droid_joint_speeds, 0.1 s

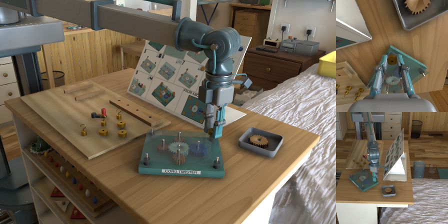R joints -10 85 248 248 0 -85 116, 986 173 56, 0 0 -100, 96 -27 0, 23. Torso joints 675. Base. Camera 1342 -390 430, -61 66 -44, 73 69 2

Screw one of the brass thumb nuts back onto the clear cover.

[0.00, 0.00, 0.000, 0.000, 0.00, 0.00, 0.27, 1.00, 0.000, 0.000, 0.000, 0.00]
